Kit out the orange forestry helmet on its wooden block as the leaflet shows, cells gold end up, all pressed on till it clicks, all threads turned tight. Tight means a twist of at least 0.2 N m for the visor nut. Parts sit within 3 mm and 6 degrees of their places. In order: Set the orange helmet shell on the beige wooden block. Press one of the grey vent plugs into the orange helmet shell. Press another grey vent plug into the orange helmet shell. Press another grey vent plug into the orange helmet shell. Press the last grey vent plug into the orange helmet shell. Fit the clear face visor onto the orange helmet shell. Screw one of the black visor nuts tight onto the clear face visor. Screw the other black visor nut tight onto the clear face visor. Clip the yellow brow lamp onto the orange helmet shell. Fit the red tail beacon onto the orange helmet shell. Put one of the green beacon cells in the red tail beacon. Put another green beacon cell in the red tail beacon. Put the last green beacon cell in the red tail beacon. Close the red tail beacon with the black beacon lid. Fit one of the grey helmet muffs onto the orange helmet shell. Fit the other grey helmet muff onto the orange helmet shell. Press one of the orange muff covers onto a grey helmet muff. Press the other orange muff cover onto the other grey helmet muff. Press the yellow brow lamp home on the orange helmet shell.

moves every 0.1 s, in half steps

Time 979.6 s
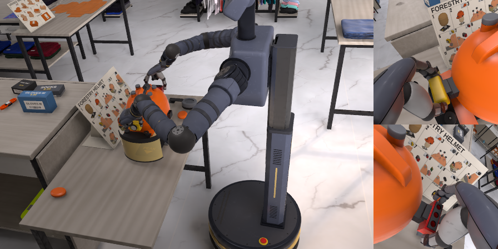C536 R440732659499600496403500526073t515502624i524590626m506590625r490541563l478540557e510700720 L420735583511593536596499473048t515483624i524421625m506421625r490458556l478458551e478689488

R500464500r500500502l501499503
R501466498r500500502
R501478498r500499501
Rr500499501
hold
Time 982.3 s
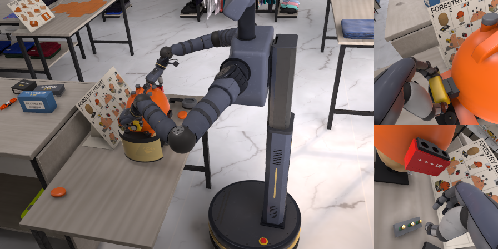C536 R437755679495600495429493430012t516527624i516565624m506544573r490540566l479539559e527704730 L420735583511593535596499473048t515483624i524421625m506421625r490457556l478458551e478689488

R539598496498440506500t500503500r499500500
R528588494499462504500t501514496i502488496m500500499r500500499l500500499
R512568497499482502500t500501500i499500500m500501500r501500500l500499500
R504536501t501510497i501490497m500500499r501500499l500500499
R502512501t499493502i498507502m500500501r500500501l501500501
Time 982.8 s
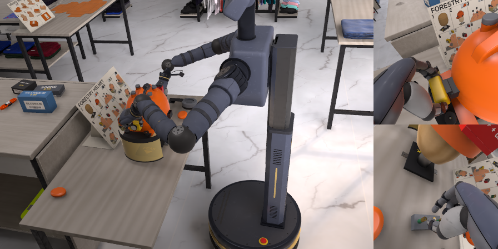C536 R442773679495600492449491415004t516533623i516560624m507544573r490540566l478539559e528713726 L420735583511593536596499473048t515483624i524421625m506421625r490457556l478458551e478689488

hold
hold
R500518497
R500536497e496510492
R501542498e496512492
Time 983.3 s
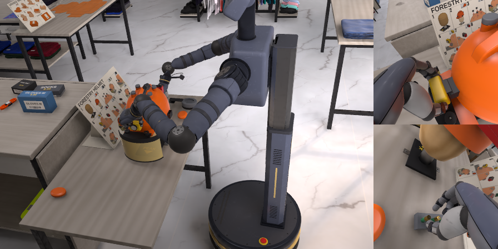C536 R442778678495600493449491415011t515528624i515565625m507544574r490540566l479539560e528714725 L420735583511593536596499473048t515483624i524421625m506421625r490457556l478458551e478689488

R500536500500502500500
R500524500
hold
hold
Rt500505500i500498500
Ri500497500
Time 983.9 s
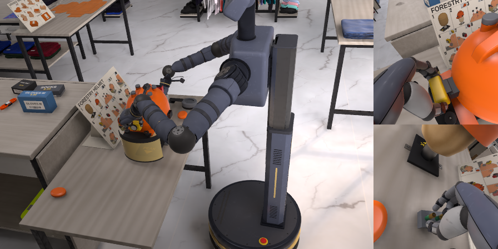C536 R442782678495600493448491415010t515529624i515565625m507544574r490540566l479539560e527716724 L420735583511593536596499473048t515483624i524421625m506421625r490457556l478458551e478689488

Rt500505500
Rt500504500i500497500
Rt500504500i500497500
Rt500504500i500497500
Rt500504500i500496500
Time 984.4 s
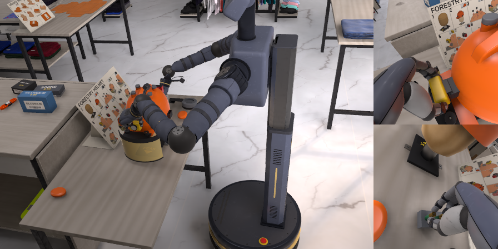C536 R441782678495600493448491415001t515536624i516560625m507544574r490540566l479539560e527716724 L420735583511593536596499473048t515483624i524421625m506421625r490457556l478458551e478689488

Rt500504500
Rt500503499i500498499
Rt500508497i501493497m500500498r500500498l500500498
Rt501513495i502488495m500500497r500500497
Ri502487496m500500497l501500497
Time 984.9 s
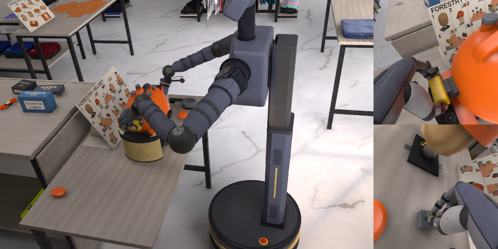C536 R441782678495600493448491415000t515538624i516559625m507544573r490540565l479539559e527716724 L420735583511593536596499473048t515483624i524421625m506421625r490457556l478458551e478689488

Rm500500497r500500497
Rm500500497r500500497l501500497
Rm500500497r500500497
Rt501513495m500500497r500500497l500500498
Rm500500497r500500497l500500498
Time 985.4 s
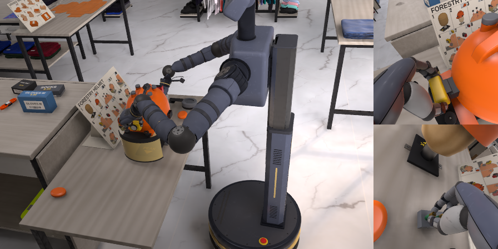C536 R441782678495600493448491415000t515538624i516558625m507544568r490540560l479539555e527716724 L420735583511593536596499473048t515483624i524421625m506421625r490457556l478458551e478689488

R500498500
R502484501m500500497r500501498l500501498
R502466501
R502440501500498500500
R503418502500494500500m500501498r499501499l500501499
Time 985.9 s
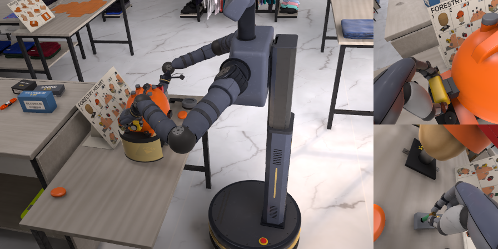C536 R442775678495600493448491415000t515539624i516558625m507544564r490541558l479540552e528714726 L420735583511593535596499473048t515483624i524421625m506421625r490457556l478458551e478689488

R503398505500492500500
R503386502499488502500e495450522
R500382503499486502500r500501499l500501499
R500382503500484500500
R498380499504482498500
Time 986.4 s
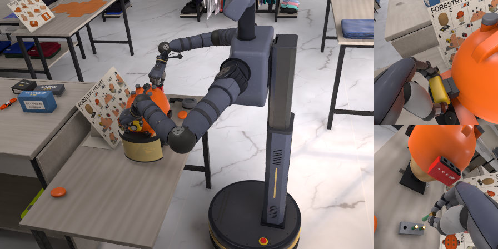C536 R442744679494600492458490410000t515539624i516558625m507545563r490542556l478542551e527701731 L420735583511593536596499473048t515483624i524421625m506421625r490457556l478458551e478689488

R492380494505482497500
R479388478507484495500e443446482
R470400461508486493500e431444471
R476430430508488493500
R488464409507492495500
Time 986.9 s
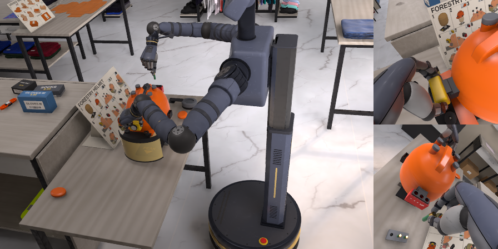C536 R438718673498600497471497404000t515539624i516558625m507545563r490542556l478542551e512688726 L420735583511593536596499473048t515483624i524421625m506421625r490457556l478458551e478689488

R493498425
R494516457
R497516482500500500500
hold
hold
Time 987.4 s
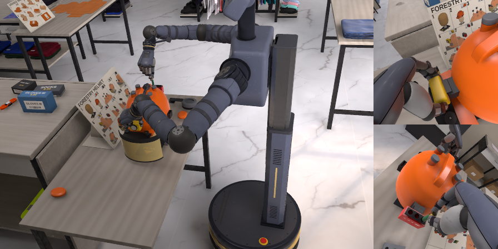C536 R436718659500600500473500404000t515539624i516558625m507545563r490542556l478542551e506689721 L420735583511593535596499473048t515483624i524421625m506421625r490457556l478458551e478689488

Rt502512496i502488495r500501499
hold
R499506504494500501500
R499510507489500501500
hold
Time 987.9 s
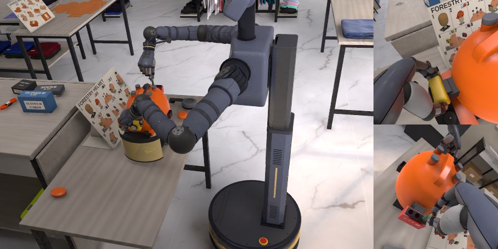C536 R436719660500600497473497404000t516538624i516558625m507545563r490543556l478542551e507691721 L420735583511593536596499473048t515483624i524421625m506421625r490457556l478458551e478689488

R500502503
R502510501
R502518501
hold
R500504500
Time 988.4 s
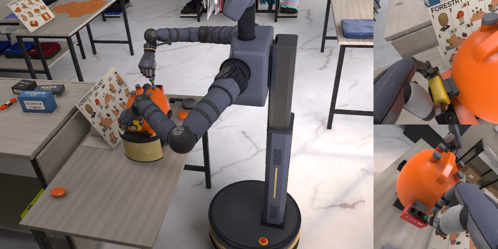C536 R436722660500600495473495404000t516538624i516558624m507545563r490543556l478542550e508692722 L420735583511593536596499473048t515483624i524421625m506421625r490457556l478458551e478689488

hold
hold
R500510500
R502522501
R502526501
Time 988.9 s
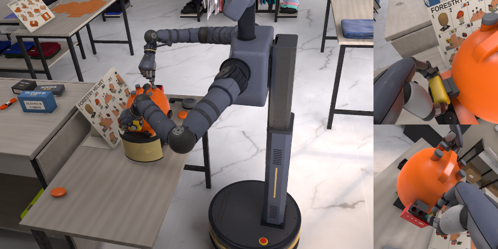C536 R436724660500600495473495404000t516538624i516558624m507545563r490543555l478542550e508693722 L420735583511593536596499473048t515483624i524421625m506421625r490457556l478458551e478689488

R502522501t500510497i501491497
R500512500t500503499i500497499
Rt500499500i500501500
Rt500498500i500502500 Lt507454482i497525494
Rt500497500i500503500
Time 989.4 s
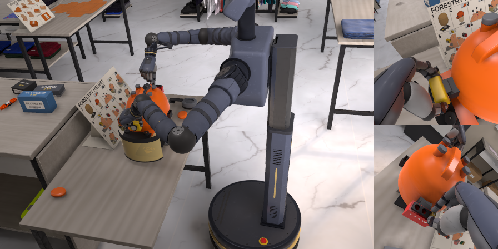C536 R436727660500600495473495404001t516536624i516560625m507545563r490543556l478542550e509695722 L420735583511593536596499473048t515483624i524421625m506421625r490457556l478458551e478689488

Rt500498500i500502500
Rt500497500m500500501r500500501l500500501
Rt500497500i500499500m500499505r500498504l500498504
R500498500t500497500i499500500m500499504r500497505l500499503
R500486500m499499507r500498506l500499504
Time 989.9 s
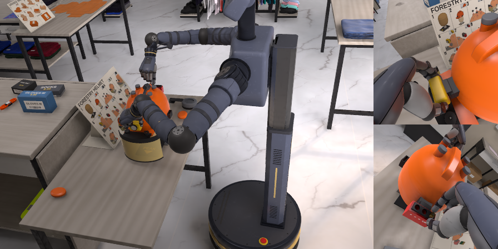C536 R436727660500600495473495404005t515532624i516562625m507544566r490541559l478541553e509695722 L420735583511593536596499473048t516483624i524421625m506421625r490457556l478458551e478689488

R500470500i500501500e496482502
R500462500m500501504l501498504e493474502
R500466500m500500502r500500502
R500480500m500500502r500500502l501499503
Rm500500502r500500502
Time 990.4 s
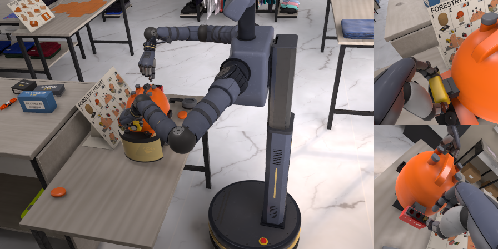C536 R436719660500600495473495404007t515531624i516563625m506544572r490540564l479539558e508690722 L420735583511593536596499473048t516483624i524421625m506421625r490457556l478458551e478689488

Rm500500502r500500502 Lt506454482
Rl500500501
R496500502t499496500i499503500
R477500510500502500500
R457506519499506502500t500497500
R447538537499510502500
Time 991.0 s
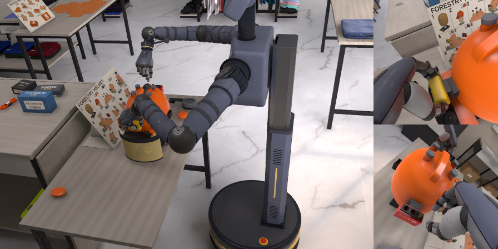C536 R433719661499600495472495404011t515528624i515565625m506544574r490540566l479539560e505690720 L420735583511593536596499473048t516483624i524421625m506421625r490457556l478458551e478689488

R453576552498514503500
R473602560498518503500
R492610558498518503500e534544515
R518612545496518505500
R539612531498520506500
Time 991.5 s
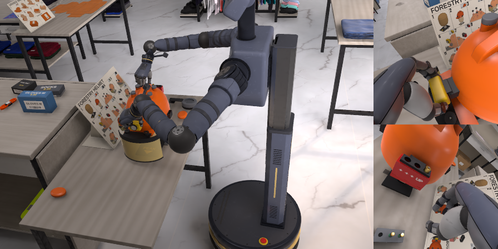C536 R426746676496600492457491410012t515528624i515565625m506544574r490540566l479539560e512702722 L420735583511593536596499473048t515483624i524421625m506421625r490457556l478458551e478689488

R548612520499518504500
R543608514498512503500 Lt505454483
R526592506499506502500
R510566503
R501534498
